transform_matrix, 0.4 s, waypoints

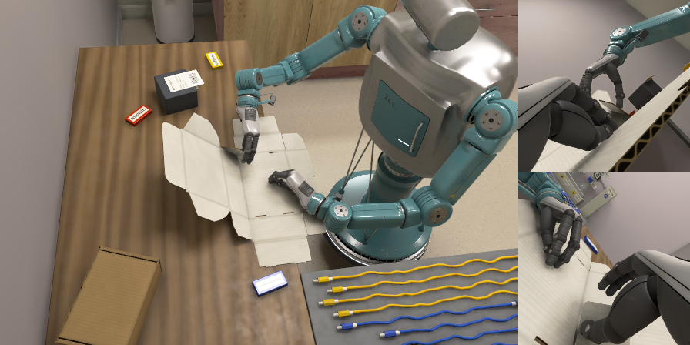R 592 -182 839, 38 25 -89, 42 81 40, 50, tips 16 15 124, 21 80 126, 4 80 125. L 552 -83 790, 26 -78 -56, -18 53 -83, 0, tips 14 -50 121, 23 -53 126, 4 -51 126. Base. Camera 1162 553 1940, -40 -47 -79, -81 59 6
right matrix: -0.824 0.422 0.377 0.592 0.529 0.812 0.247 -0.182 -0.203 0.403 -0.893 0.839; gripper: 0.050; thumb: 0.016 0.015 0.124; index: 0.021 0.080 0.126; middle: 0.004 0.080 0.125
left matrix: -0.949 -0.177 0.261 0.552 -0.315 0.534 -0.785 -0.083 0.000 -0.827 -0.562 0.790; gripper: 0.000; thumb: 0.014 -0.050 0.121; index: 0.023 -0.053 0.126; middle: 0.004 -0.051 0.126
base: 0.000 0.000 0.000

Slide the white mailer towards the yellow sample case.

right matrix: -0.870 0.445 0.213 0.580 0.477 0.869 0.132 -0.226 -0.126 0.217 -0.968 0.850; gripper: 0.052; thumb: 0.015 0.014 0.124
left matrix: -0.949 -0.182 0.257 0.552 -0.315 0.541 -0.780 -0.084 0.002 -0.821 -0.571 0.782; thumb: 0.016 -0.046 0.122; index: 0.021 -0.043 0.122; middle: 0.005 -0.047 0.124
